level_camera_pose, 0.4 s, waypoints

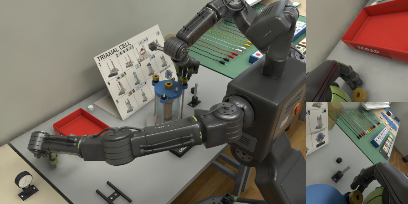R 128 738 1090, 4 100 0, 50 -2 86, 29, tips 14 25 124, 24 68 125, 6 69 125, -10 43 57, -22 41 51. L -370 950 856, 1 100 0, 31 0 -95, 38, tips 15 -20 124, 24 -73 125, 6 -73 125, -10 -40 66, -22 -39 59. Base. Camera 965, 0 62 79, 100 -1 0
R532685522504600500550498586029t500500500i500500500m500500500r500500500l500500500 L408738464501600500531500405038t500500500i500500500m500500500r500500500l500500500 B500500500

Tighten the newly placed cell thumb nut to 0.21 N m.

R532684522504600500470501596031t501498500i499502500m500501500r500498507l500499506 L408737464501600500531500405038r500500499
